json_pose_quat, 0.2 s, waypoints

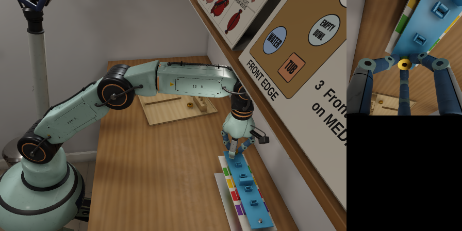R 591 -143 134, 2 3 -100, -100 1 -2, 22, tips 0 -18 146, 17 10 146, -17 10 146. Base. Camera 319 -726 756, 10 78 -62, 99 -13 0
{"arm": {"position": [0.591, -0.143, 0.134], "rotation": [0.015, -0.704, 0.710, 0.004], "gripper": 0.022, "thumb": [0.000, -0.018, 0.146], "index": [0.017, 0.010, 0.146], "middle": [-0.017, 0.010, 0.146]}, "base": [0.000, 0.000, 0.000]}

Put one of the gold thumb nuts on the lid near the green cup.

{"arm": {"position": [0.591, -0.142, 0.134], "rotation": [0.015, -0.723, 0.691, 0.004], "gripper": 0.008, "thumb": [0.000, -0.019, 0.146], "index": [0.016, 0.010, 0.146], "middle": [-0.016, 0.010, 0.146]}}
